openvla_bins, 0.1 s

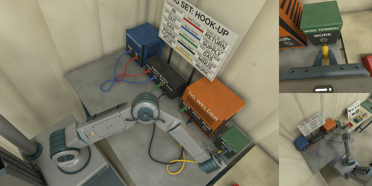R 396 312 949, 51 13 85, 57 69 -45, 21. Base. Camera 1852, 5 -58 -81

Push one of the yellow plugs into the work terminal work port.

128 128 128 128 128 128 0 128 128 128
